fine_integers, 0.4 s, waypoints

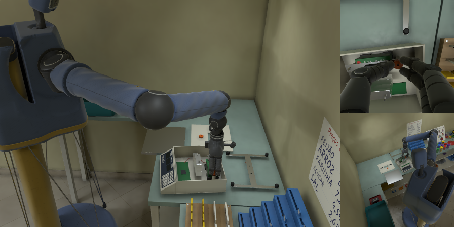R 627 -598 88, 1 0 -100, -57 -82 0, 11, tips 0 -18 175, 15 15 176, -15 17 177. Base. Camera -78 -1553 1048, 39 78 -49, 89 -45 -1
62668,-59798,8759,-29945,9453,-98,1133,0,-1802,17499,1517,1499,17619,-1517,1664,17686,0,0,0

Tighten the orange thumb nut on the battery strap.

62698,-59964,8699,-24060,20187,-71,1027,0,-1715,17488,1517,1675,17701,-1517,1540,17669,-3,-7,-7
